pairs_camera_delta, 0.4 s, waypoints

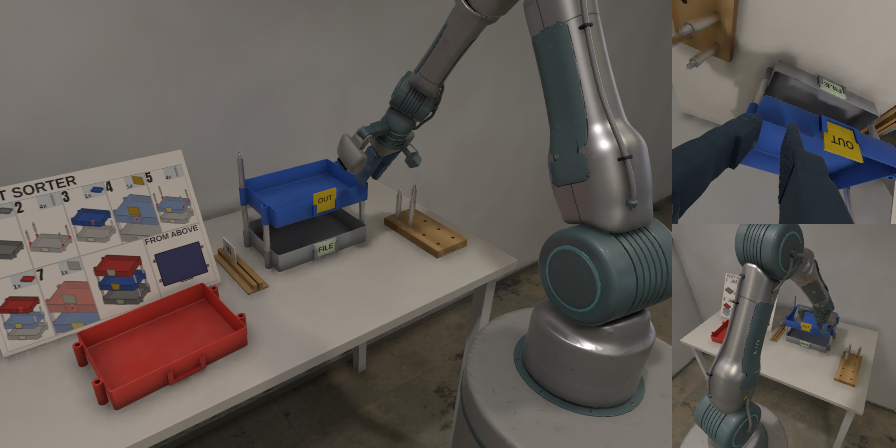R 60 -106 1184, -36 54 76, -75 32 -58, 25. Camera 1465, 0 -87 -49

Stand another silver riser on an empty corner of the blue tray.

position x=+144 y=+36 z=+66 rotation rx=+0.7 ry=+2.8 rz=+2.3
